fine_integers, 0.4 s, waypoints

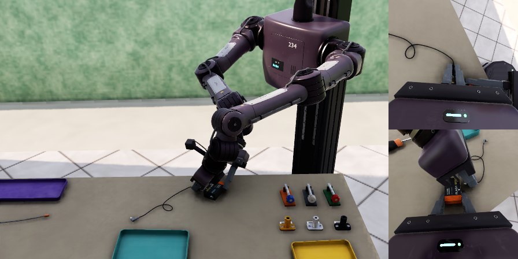R 636 193 19, 72 26 -64, 34 -94 0, 39. L 698 162 23, 9 -52 -85, -94 -34 10, 5. Camera 1340 1027 850, -52 -69 -50, -79 62 -4
63616,19275,1939,-26802,-4797,-12536,3927,69837,16164,2284,22305,-15198,5362,537

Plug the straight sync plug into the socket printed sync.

63612,19289,1939,-26801,-4795,-12529,2704,69381,17548,2284,22266,-15150,5353,0
